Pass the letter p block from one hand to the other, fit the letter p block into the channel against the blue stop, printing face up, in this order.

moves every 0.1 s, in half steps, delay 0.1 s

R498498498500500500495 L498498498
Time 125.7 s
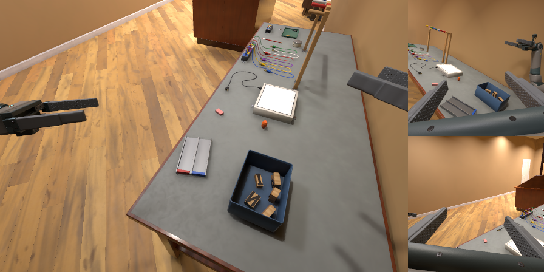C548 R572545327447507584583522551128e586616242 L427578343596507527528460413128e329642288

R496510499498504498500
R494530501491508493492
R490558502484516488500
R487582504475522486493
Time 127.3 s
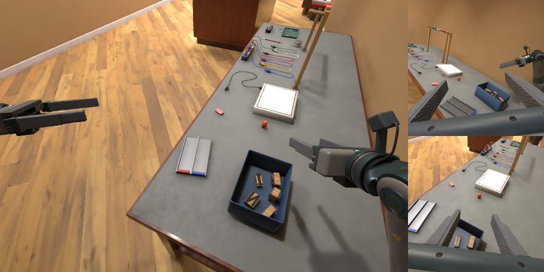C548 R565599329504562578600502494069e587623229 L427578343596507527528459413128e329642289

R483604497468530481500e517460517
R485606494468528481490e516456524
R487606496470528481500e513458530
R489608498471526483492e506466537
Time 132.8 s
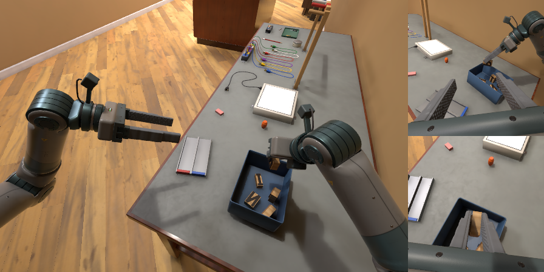C548 R552623340492585551599514491022e591608241 L483594338589543517532470410083e373630319

R447480501489478542500 L623532484500506524494
R447480501489478542500 L621532484500506524500
R445478501489478544500 L621534486500506522497
R447476501489476544500 L618540489499506520500e612470504
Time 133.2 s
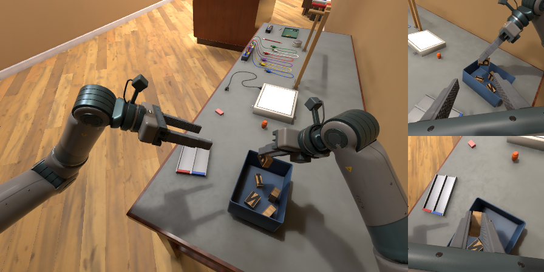C548 R544620340467584543593536502022e589610243 L503599335583554514532474409074e392623324

R449476500491476542500 L612544493501504516500e602480493
R453478500492480538500 L597548498
R461480498493484532500 L575546502501502506500
R473486498495490521500 L547534502
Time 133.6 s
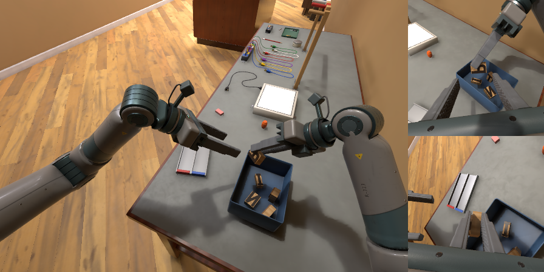C548 R537617340444576534582556510022e586612247 L521606335578562512532477408074e406621322

L523518502500500500500
hold
hold
hold
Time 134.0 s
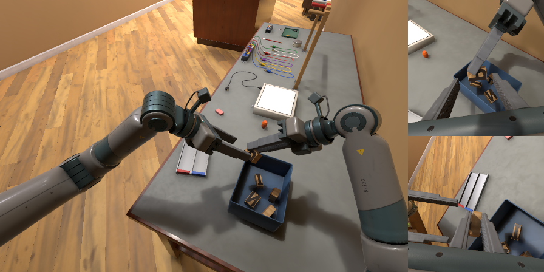C548 R535616340438572531578562512022e585612248 L525610335577562512532477408074e408621321

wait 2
R496498499
L495494497
hold
R496498499
hold
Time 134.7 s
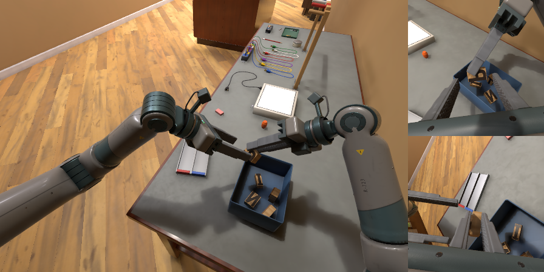C548 R534616340438572531578562512022e585612248 L525609335578562512532477408074e408621322

hold
L512510500
L526522500
L536532500498498500500
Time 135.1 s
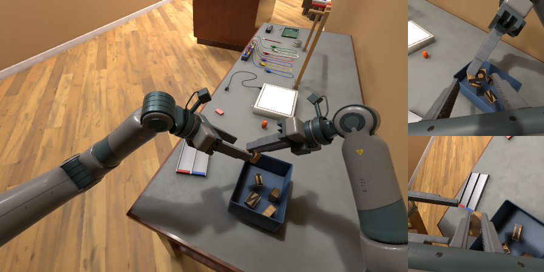C548 R534616340438572531578562512022e585612248 L526610335578562512532477408074e408621321

L536530500
L533526501
L527522502
L516514501
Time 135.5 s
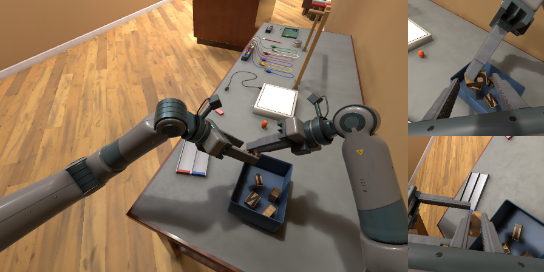C548 R534616340438572531578562512022e585612248 L533615336577562512533476409074e412623319

hold
hold
hold
L497498496502500498460
L497498496500500498460
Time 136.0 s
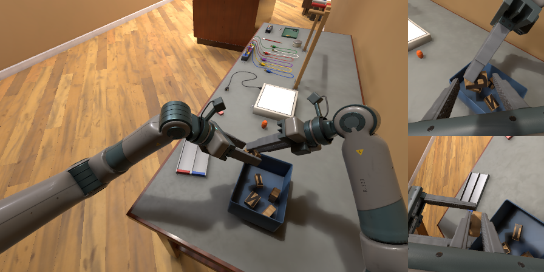C548 R534616340438572531578562512022e585612248 L534617336577562512533476409074e413623319

L498498498500500500460
L498498498500500500490
L498498498500500500490
L498498498500500500490
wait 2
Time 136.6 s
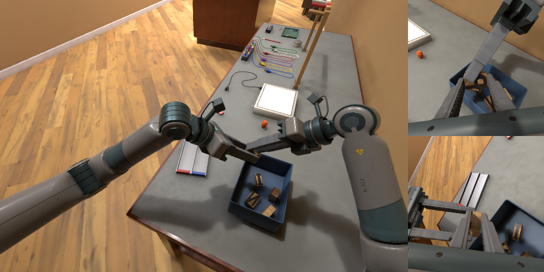C548 R534616340438572530578562511022e585612248 L534617336578562512533476409049e413624319

hold
hold
R498496498500500500515
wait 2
R498498498
R507488495
R522468486
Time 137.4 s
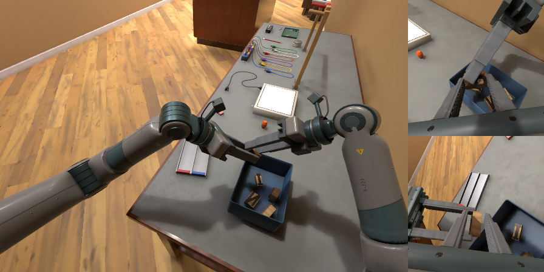C548 R534616340438572530578562511037e585612248 L534617336577562512533476409049e413623319

R541446477
R556428468
R569416464 L492500499498496502500
R576406459e537430480 L483508505493492507500
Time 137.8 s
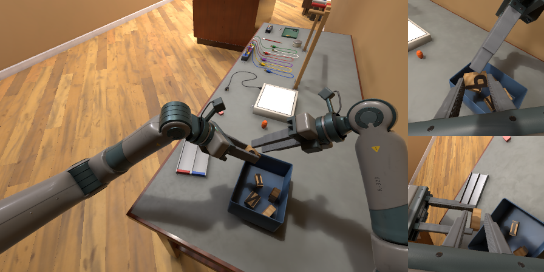C548 R541608337438572531578562511037e589606246 L534617336577562512533476409049e413623319

R567416465e537428478 L469516511486484514500
R544442474e526448484 L456524517479476520500
R520470487e513470494 L446528519476470524500
L443532522474466527500
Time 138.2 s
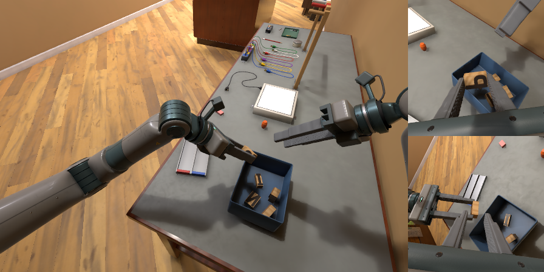C548 R551597332438572531578562512037e594598243 L529619338572568513543472414049e413622319

L441532522472466529500
L441532522473466531500
L440532520473466531500
L438532518472466529500e503470516
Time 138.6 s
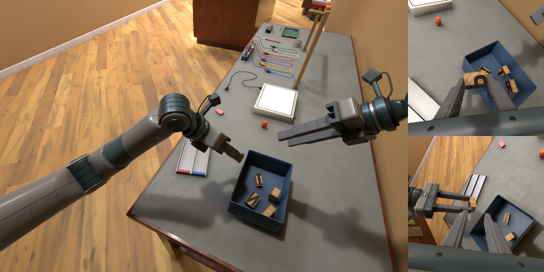C548 R551596332438572530578562511037e594597243 L522624341560579514559468426049e413620320

L438532518472466529500e493462521
L438532518472466529500e485452529
L438532518472466529500e480440536
L438530518472466529500e476432538
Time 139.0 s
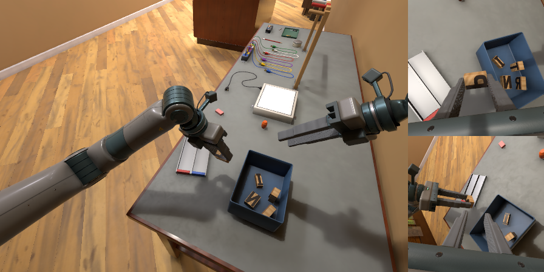C548 R551596332438572530578562511037e594597243 L512630344542590510578470446049e412613325

L438528516472466529500e478432536
L438528516472466529500e483436529
L442530516472468527500e488444524
L445534513474470525500e491452520
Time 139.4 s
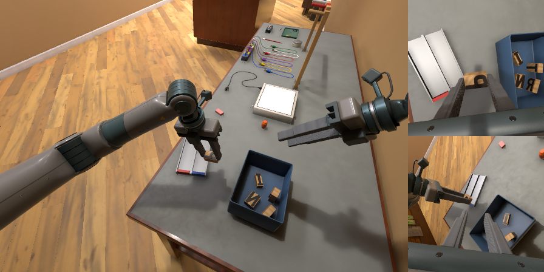C548 R551596332438572530578562511037e594597243 L504635347528596504589475463049e409605329

L451540512477472522500e490460516
L459548511481478519500e493474509
L469554507486484514500
L480556503
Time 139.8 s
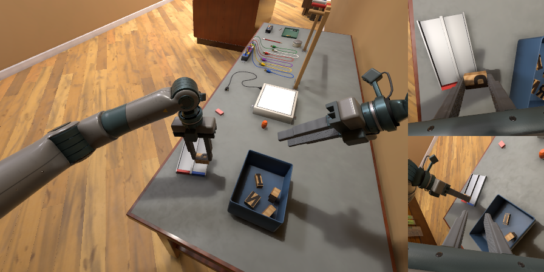C548 R551596332438572530578562511037e594597243 L496641349516599494597483480049e407599332

L490546500
L496530499
hold
hold
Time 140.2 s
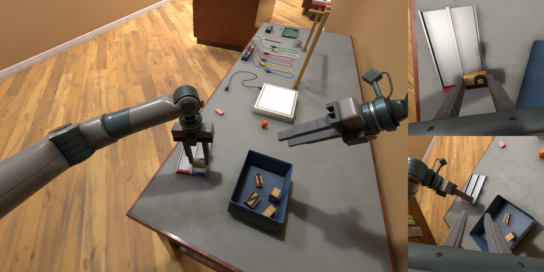C548 R551596332438572530578562511037e594597243 L494649350512599491598487484049e406601331

hold
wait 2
L498500498
L498504500502498500500
L498510500
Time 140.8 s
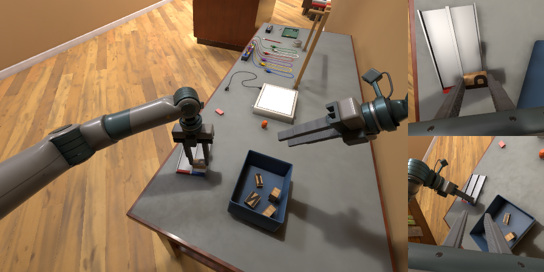C548 R551596332438572530578562511037e594597243 L494650350512599491598487484049e406601331

L498512502502496500500
L498514500
L498512500
L496512499
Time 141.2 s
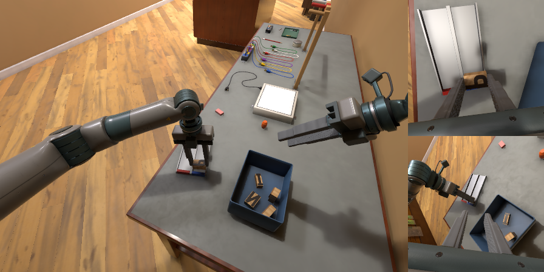C548 R551596332438572530578562511037e594597243 L494652350512599492598487486049e406602331

L494508499
L492506499
L492502499501500504500
L494502499501500508500
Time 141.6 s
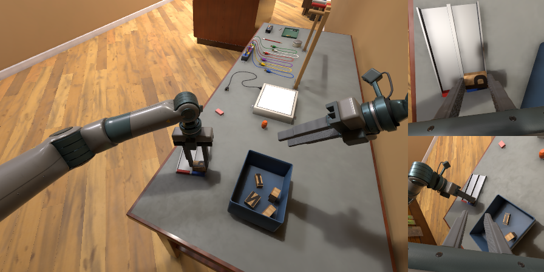C548 R551596332438572530578562511037e594597243 L493654350512599492598487486049e405603331

L496502499502500514500
L498504498503500518500
L497506496505500517500
L499508496509500515500
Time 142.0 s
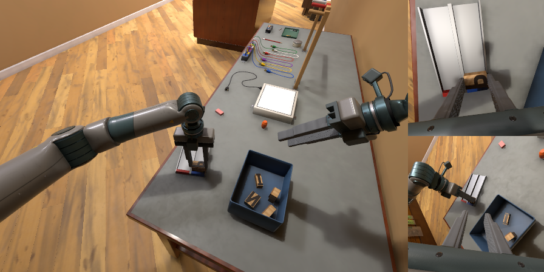C548 R551596332438572530578562511037e594597243 L493655350505600493599494486049e410601330

L499508494510500511500
L501508492511500506500
L500506490510500500500
L500504488508500499500
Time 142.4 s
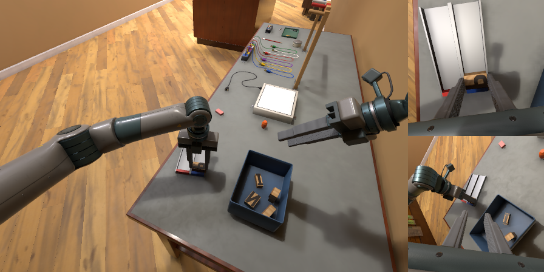C548 R551596332438572530578562511037e594597243 L493656350499600498599501486049e412601330

L498504486
L498504488502500500500
L498504490
hold
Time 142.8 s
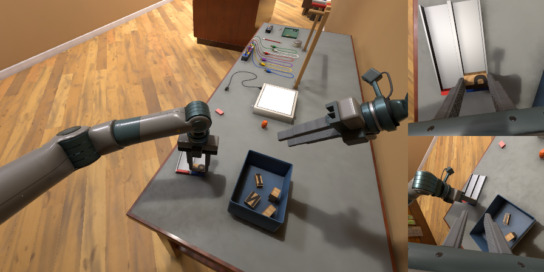C548 R551596332438572530578562511037e594597243 L493657348500600501599500486049e411601330

L497506494
hold
hold
L498498498500500500500
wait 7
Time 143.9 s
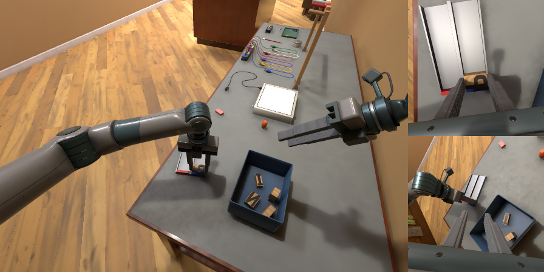C548 R551596332438572530578562511037e594597243 L494657348500600502599500486049e411602330

L498498498500500500519
hold
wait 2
L498494498
L497484496
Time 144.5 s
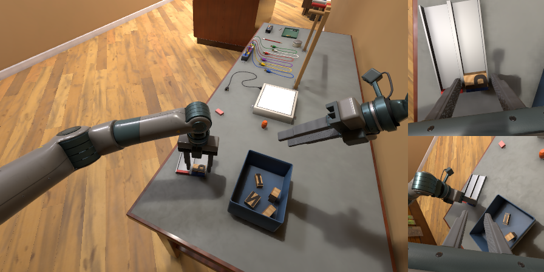C548 R551596332438572530578562511037e594597243 L493657348500600501599500486068e411601330

L497468494502500498500
L492448491507500493500e481462517
L486430486512500488500e457458523
L478420477521500480500e436460527
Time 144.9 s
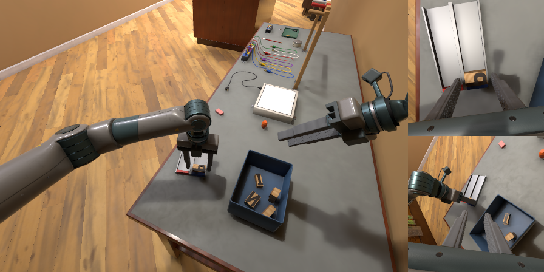C548 R551596332438572530578562511037e594597243 L493652347502600503599499486068e408597332

L471416470528500473500e419476524
L466414467531500468500e412488519
L466416465533500468500
L468424469530500471500
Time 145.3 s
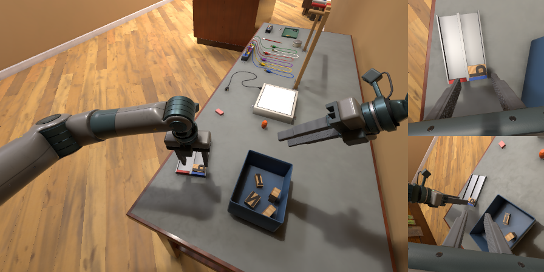C548 R551596332438572530577562511037e594597243 L489639343515597518598487485068e395594335

L475436472524500476500
L483458483
L490476489507500491500
hold
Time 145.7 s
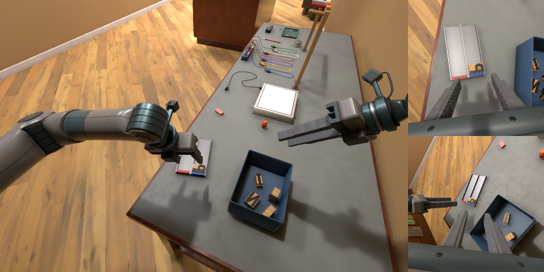C548 R551596332438572530578562511037e594597243 L486630339527591530596477483068e388594336

R498498498
hold
hold
hold
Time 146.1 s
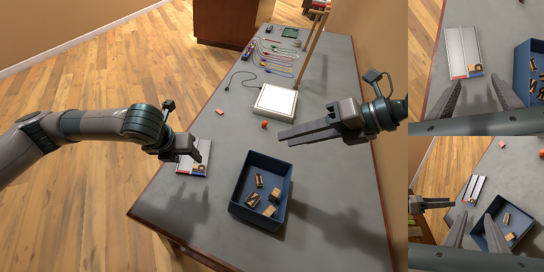C548 R551596332438572530578562511037e594597243 L486629339528591531596476483068e388594336

hold
hold
hold
hold
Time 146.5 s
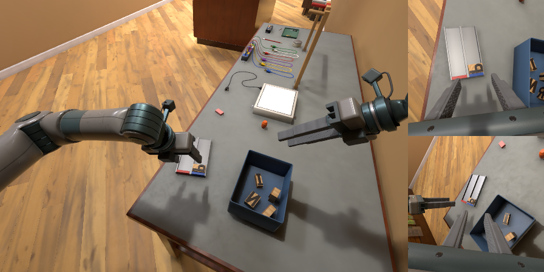C548 R551596332438572530578562511037e594597243 L486629339528591531596476483068e388594336

hold
hold
hold
hold
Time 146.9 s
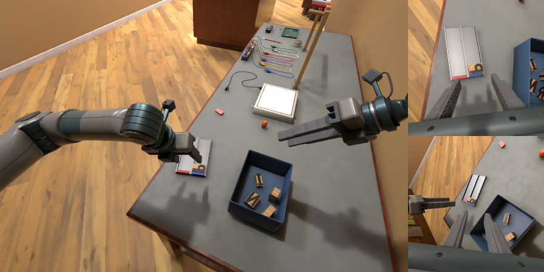C548 R551596332438572530578562511037e594597243 L486630339528591531596476483068e388594336

done
